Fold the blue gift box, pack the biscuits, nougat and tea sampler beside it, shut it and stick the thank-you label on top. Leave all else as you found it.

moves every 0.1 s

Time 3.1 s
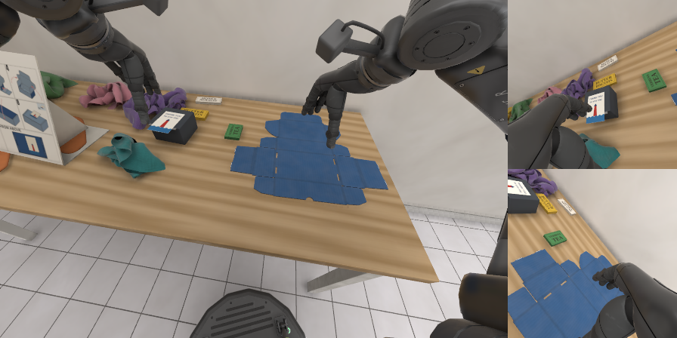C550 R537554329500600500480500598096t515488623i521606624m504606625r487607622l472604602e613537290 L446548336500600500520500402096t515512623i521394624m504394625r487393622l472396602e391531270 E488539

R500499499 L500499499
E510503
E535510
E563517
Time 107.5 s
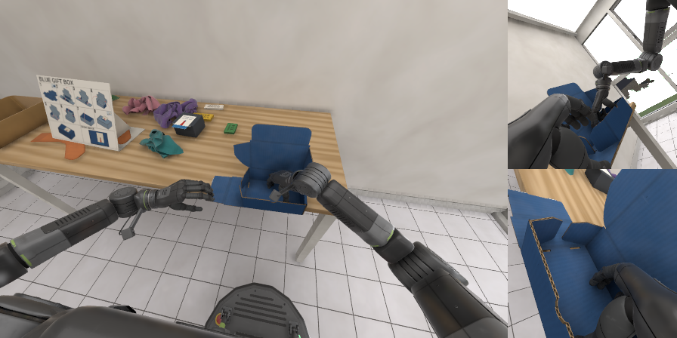C548 R521636340500600501453499588079t515501624i523593626m506596625r490541564l479539558e592608271 L458621323576564513437577490062t515492625i521414626m504415625r488414621l472412610e370583256 E510545

hold
L501500501500500500500
Rr500500501
L502500501t500502500i500498500m500499500r500501500
Rl500500501 Lt500508500i501491501m500494501r500513497l501505500
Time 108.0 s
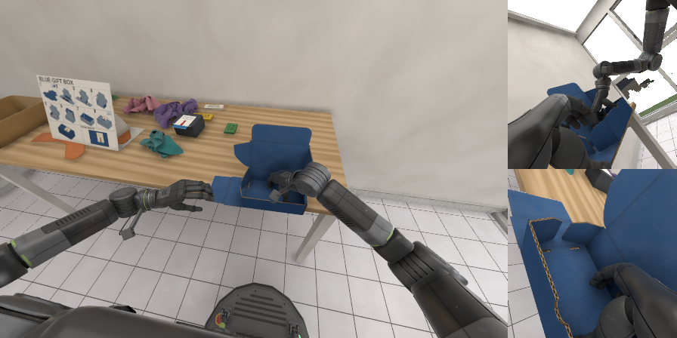C548 R521636340500600500453500588079t515501624i523593626m506596625r490541565l479539558e592608271 L458621323576564513437577490064t515493625i521413626m504414625r488415621l472413610e370583256 E510545

Lt500515500i502488501m501487501r501536482l504529496
L501500501t501517498i502484498m502483500r502543457l506545476
Lt501512498m502486499r502528453l504538454
Lr501509471l501515457
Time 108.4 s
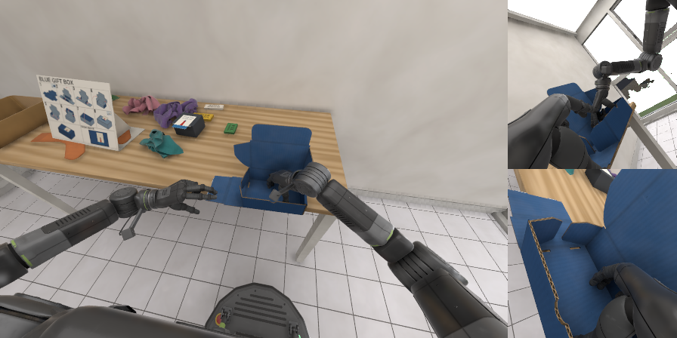C548 R521636340500600500453500588079t515501624i523593626m506596625r490541565l478539559e592608271 L458621323576564513437577490096t515511623i523396625m506395626r490460574l478463574e370584256 E510545

Ll500501477
Lr500500498l501500495
L502501501500499500500t500498501i501502501m500502500r500499495l501499497
L507509499504493494500t500493501i501508500m500508500r500499496e509525481
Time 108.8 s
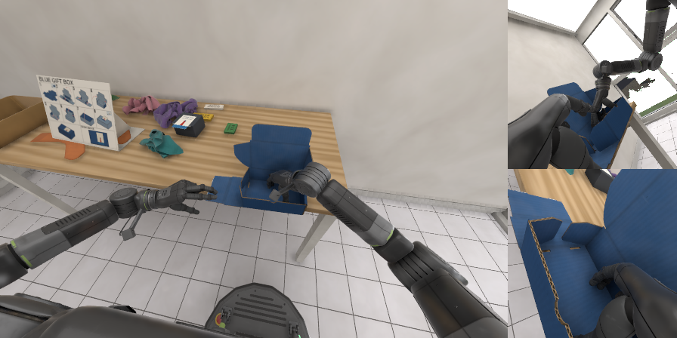C548 R521636340500600500453500588079t515501624i523593626m506596625r490541565l478539559e592608271 L458622323576563514437577490096t515511623i524398625m506395625r490460567l479461560e370584255 E510545

L512519497509485487500t500489501i500511500m500512500l500499498e526557457
L514525496511480483500t500487501i500510500m500512500e547576440
L514525497511478482500i500511500m500512500e565576438
L515526497511479482500i500512500m500512500e581568444
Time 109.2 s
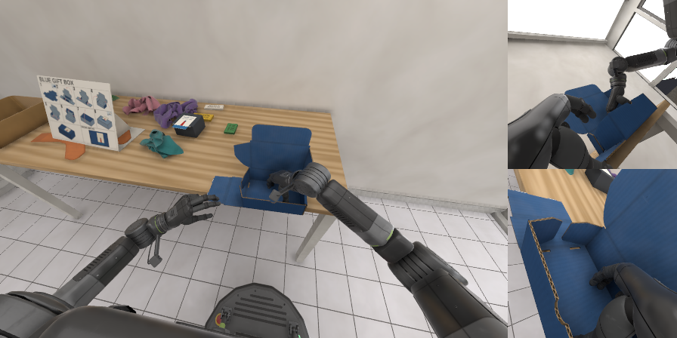C548 R521636341500600500453500588079t515501625i523593626m506596625r490541565l478539559e592608271 L464631322581540544461591489069t515497625i524413626m506412625r490460567l479461560e387610235 E510545

L516527497511479482500t500496498i500509500m500511500e593557454
L517526497512479482500t500491499m500505500e600544466
L518526497511479482500t500498500i500501500m500501500e591529481
L518526498511479482500t500493500i500505499m500505499r500500499l500500499
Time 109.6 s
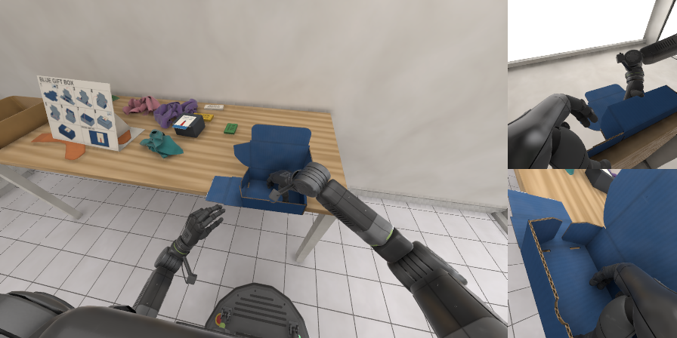C548 R521636341500600500453500588079t515501625i523593626m506596625r490541565l478539559e591608272 L469640321570510571489599497057t515492624i524420626m506419625r490460566l479461559e425629220 E510545

L517527501511480483500t500498500i500501500m500501500l500501500
L514531508508485488500t500495500i500499500e541509524
L511535515504492493500l500500501e518508536
L506528522
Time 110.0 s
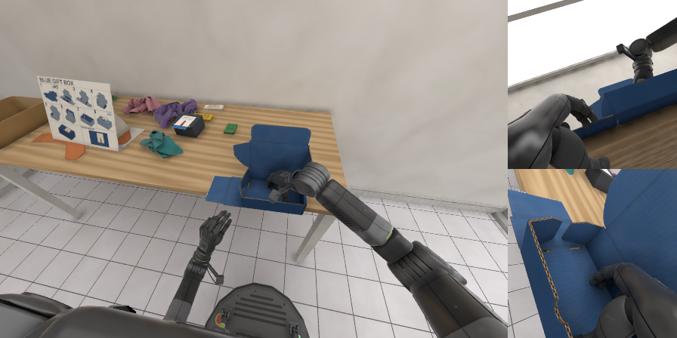C548 R521636341500600500453500588079t515501625i523593626m506596625r490541565l478539559e591608272 L474653325556492583504600507051t515486624i524420625m506420625r490460566l478461560e443633229 E510545

L505518526
L505508527l501500500
L504502526
L498489518497502502500e502500502
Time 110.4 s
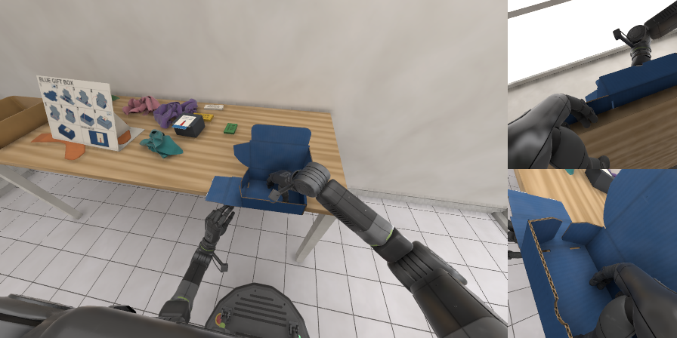C548 R521636341500600500453500588079t515501625i523593626m506596625r490541565l478539559e591608271 L475655335556493582504600506051t515486624i524420625m506420625r490460566l479461560e445635242 E510545

L490476509494504504500
L486470502492511507500
L487469502491517509500
L491470503490521510500
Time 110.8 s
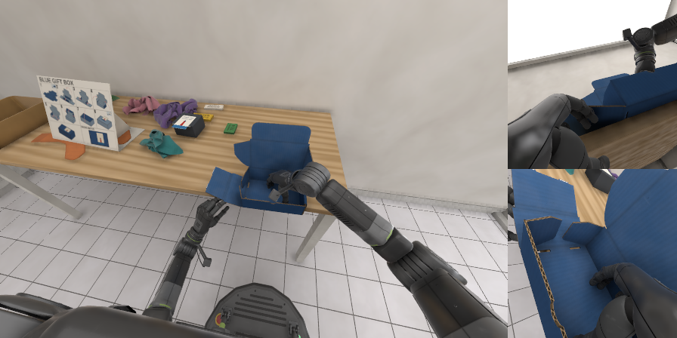C548 R521636341500600500453500588079t515501625i523593626m506596625r490541565l478539559e591608272 L471644336570508571493600495049t515486624i524422625m506421625r490460566l479461560e436634235 E510545

L495472503489521511500
L498474503489520513500e454489509
L500475504491519514500
L501476507492519515500i500497500
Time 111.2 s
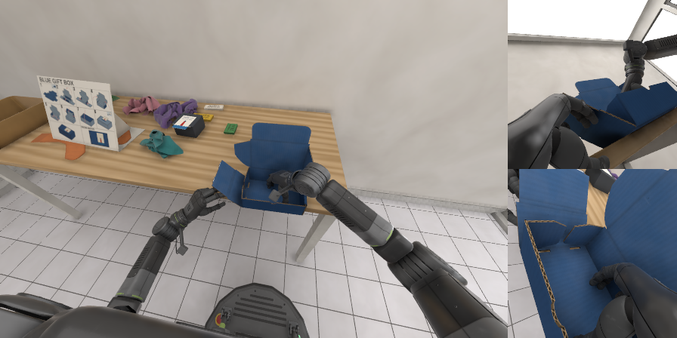C548 R521636341500600500453500588079t515501625i523593626m506596625r490541565l478539559e591608271 L470634336583531546472595487050t515486624i523422625m506420625r490460566l479461560e417630239 E510545

L502478508493520516500i500496500
L504478508493520516500
L505479508493519517500i501496500
L507479510495519517500
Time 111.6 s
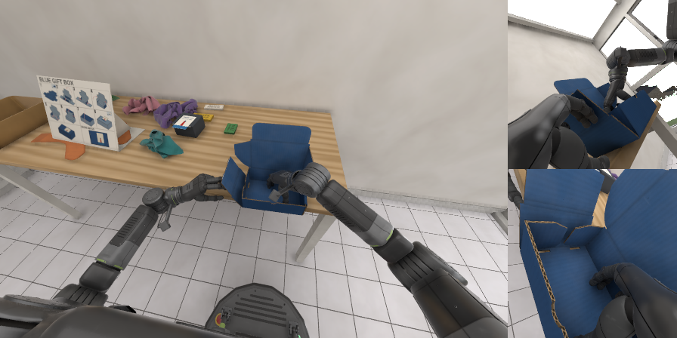C548 R521636341500600500453500588079t515500624i523593626m506595625r490541565l478539559e592608271 L472627338582554518447584489050t515486624i524421625m506420625r490460566l479461560e400620254 E510545

L509481511497519517500
L511481512498518518500
L513481512499518519500
L517482513500516520500
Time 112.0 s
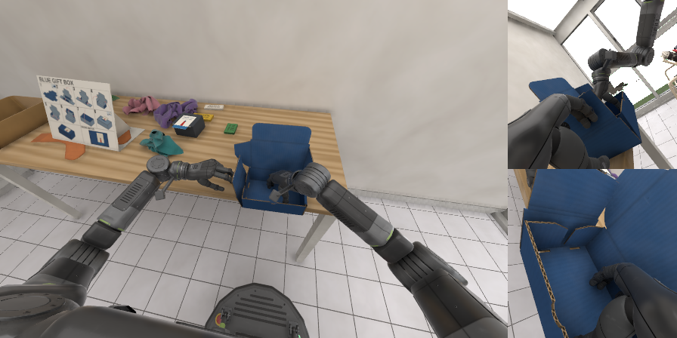C548 R521636340500600500453500588079t515500624i523593626m506595625r490541565l478539559e592608271 L476620341567574497426567505051t515486624i524418625m506421625r490460566l479461560e396609275 E510545

L520483512501514521500t500502500m500497500
L521481508501508517500
L521479503501503512500t500503500m500496500
L523484499501500509500t500503500i499498500m500495500e504488517
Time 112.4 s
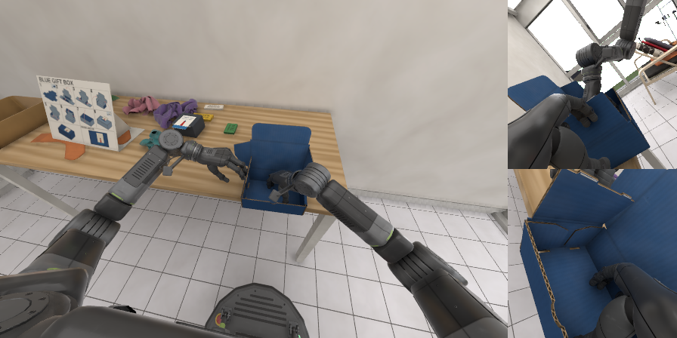C548 R521636340500600500453500588079t515500624i523593626m506595625r490541565l478539559e591608271 L483613343549587492414549514055t515488624i524418625m506418625r490460566l479461560e400601290 E510545

L526493497502500509500
L526505497502500511500t500503500i500496500m500494500
L524514497502500512500t500502500
L518519498502500514500t500503500i500494500m500494500
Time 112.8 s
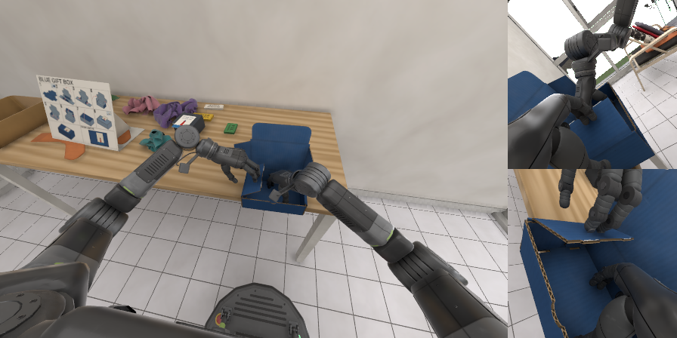C548 R521636340500600500453500588079t515500624i523593626m506595625r490541565l478539559e592608271 L492615342534594495407535515062t515491624i524415625m506413625r490460566l479461560e404598296 E510545

L512520499502500514500t500499500i500498501m500498501
L507516500502500512500t500499500
L504510500501500508500t500498500i500502500
L504506500501500506500t500497500i500502500m500505500
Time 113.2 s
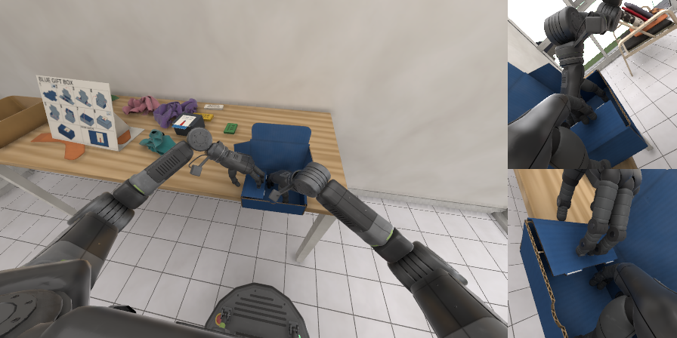C548 R521636340500600500453500588079t515500624i523593626m506595625r490541565l478539559e591608271 L493621342520598497403520515062t515490624i524414626m506413626r490460566l479461560e407597300 E510545

L504505500501500505500t500495500i500503500
L503505501501500505500i500504500m500505500
L502505501501500505500t500496500m500505500
L501505501501500505500t500496500i500504500m500505500
